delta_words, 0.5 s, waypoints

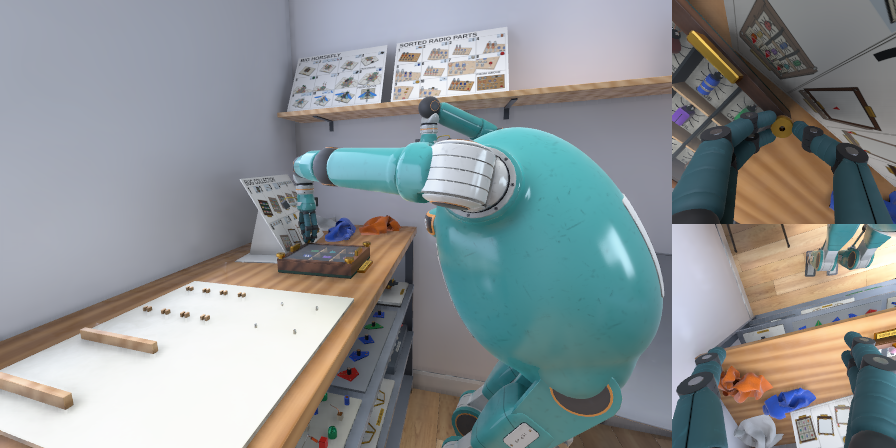R 322 54 1184, 0 100 0, -52 0 -86, 126, tips 0 -75 146, 12 74 147, -12 74 147. L -104 236 1095, 0 100 0, -44 0 90, 16, tips 0 17 145, 12 -16 146, -12 -16 146. Base. Camera 299, -1 17 98, 100 3 0

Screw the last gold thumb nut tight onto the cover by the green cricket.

R right 0 L right 2 cw 60 tipleft 1 close 15t500487494i500510496m500511496 B500500500
